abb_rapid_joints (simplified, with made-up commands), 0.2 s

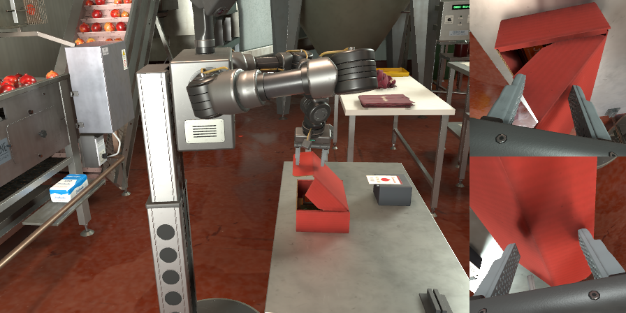R joints 102 24 -108 133 -54 -6 115, 376 -69 200, 0 34 -94, -99 15 6, 70. L joints 88 31 -102 119 -51 -1 54, 422 60 159, -8 -49 -87, 86 -47 19, 52. Torso joints 804. Base. Camera 148 -1401 705, -1 94 -34, 100 0 -4
T_ROB_R: MoveAbsJ [102.4,24.0,-108.1,133.2,-53.6,-6.1,115.2], v10, fine, tool0;
T_ROB_R: g_MoveTo 70.3;
T_ROB_L: MoveAbsJ [88.2,30.5,-101.6,118.8,-50.6,-1.0,54.1], v10, fine, tool0;
T_ROB_L: g_MoveTo 52.3;
Set_torso [804.2];
Set_base [0.0,0.0,0.0];

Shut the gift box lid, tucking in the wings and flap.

T_ROB_R: MoveAbsJ [100.4,24.1,-108.9,131.3,-53.3,-7.2,112.8], v80, fine, tool0;
T_ROB_R: g_MoveTo 70.2;
T_ROB_L: MoveAbsJ [92.1,28.1,-101.4,114.0,-53.5,4.5,46.3], v150, fine, tool0;
T_ROB_L: g_MoveTo 57.5;
